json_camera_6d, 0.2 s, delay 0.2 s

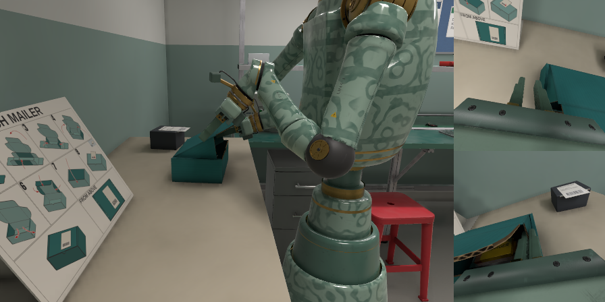R -27 -60 1145, -95 28 17, 10 -24 97, 2. L -58 -43 863, -68 69 25, 8 -28 96, 20. Base. Camera 361, 1 -96 -28
{"right": {"position": [-0.027, -0.060, 1.145], "rotation": [-0.308, -0.931, -0.198, 0.102, -0.239, 0.966], "gripper": 0.002}, "left": {"position": [-0.058, -0.043, 0.863], "rotation": [-0.732, -0.667, -0.135, 0.076, -0.278, 0.958], "gripper": 0.020}, "base": [0.000, 0.000, 0.000]}

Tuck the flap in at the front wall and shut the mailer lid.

{"right": {"position": [-0.028, -0.060, 1.145], "rotation": [-0.309, -0.931, -0.195, 0.101, -0.235, 0.967], "gripper": 0.000}, "left": {"position": [-0.098, -0.075, 0.925], "rotation": [-0.919, -0.395, -0.023, 0.092, -0.271, 0.958], "gripper": 0.043}, "base": [0.000, 0.000, 0.000]}
